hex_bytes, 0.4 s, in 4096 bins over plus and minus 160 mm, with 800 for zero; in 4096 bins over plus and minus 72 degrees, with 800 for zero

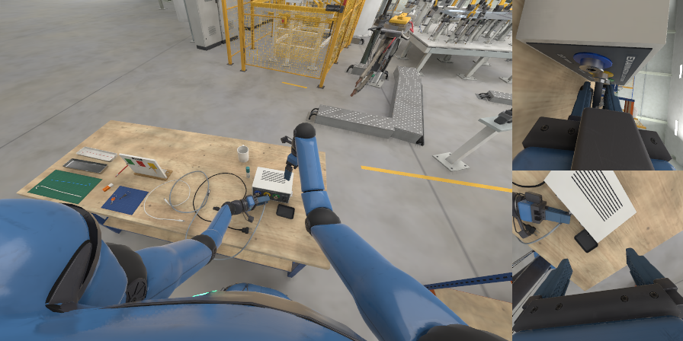R 176 622 504, 0 100 1, 66 -1 75, 94. L 57 851 480, 89 24 38, 29 -96 -6, 26. Base. Camera 916, 0 78 63, 100 0 0

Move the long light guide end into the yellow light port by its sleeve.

8008008008008008000007FB80A7CF8008008004D27FC7FF800
